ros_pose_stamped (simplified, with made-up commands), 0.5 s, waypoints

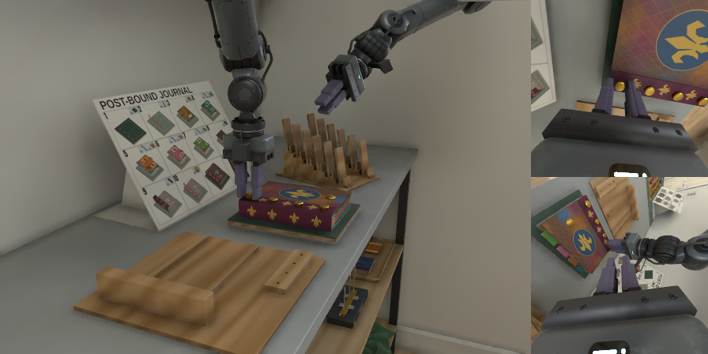R 337 -145 1061, 30 79 -54, 16 52 84, 13. L 446 15 894, 0 0 -100, -100 -3 0, 24. Base. Camera 23 872 1220, 39 -87 -29, -91 -41 -1
right_pose: {position: {x: 0.3371, y: -0.1452, z: 1.0609}, orientation: {x: 0.142, y: 0.866, z: 0.469, w: 0.096}}
right_gripper: {position: 0.0133}
left_pose: {position: {x: 0.4457, y: 0.0154, z: 0.8941}, orientation: {x: -0.718, y: 0.696, z: 0.002, w: 0.001}}
left_gripper: {position: 0.0237}
base: {forward: 0.0000, left: 0.0000, turn_left: 0.000}

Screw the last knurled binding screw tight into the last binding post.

right_pose: {position: {x: 0.3372, y: -0.1453, z: 1.0610}, orientation: {x: 0.142, y: 0.866, z: 0.469, w: 0.096}}
left_pose: {position: {x: 0.4440, y: 0.0125, z: 0.8939}, orientation: {x: -0.981, y: 0.192, z: 0.002, w: -0.001}}
base: {forward: -0.0001, left: -0.0001, turn_left: 0.000}
